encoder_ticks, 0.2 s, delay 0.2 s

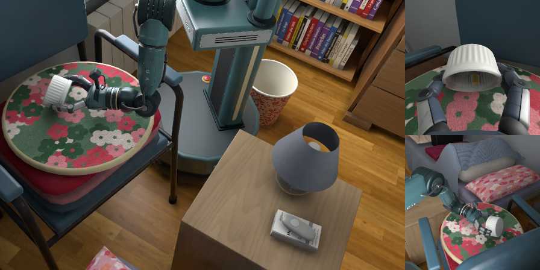R joints -4 -66 81 73 -87 86 -115, 538 271 721, 93 -36 -8, -37 -93 0, 79, tips 0 -49 123, 10 44 123, -10 46 123. Torso joints 512. Camera 474 1007 1468, -28 -56 -78, -95 28 14
2001,1303,2975,2884,1056,3030,742,79,0,-49,123,10,44,123,-10,46,123,512

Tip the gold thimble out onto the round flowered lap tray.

1987,1314,3001,2866,1047,3058,747,64,0,-11,118,10,13,119,-10,14,119,512
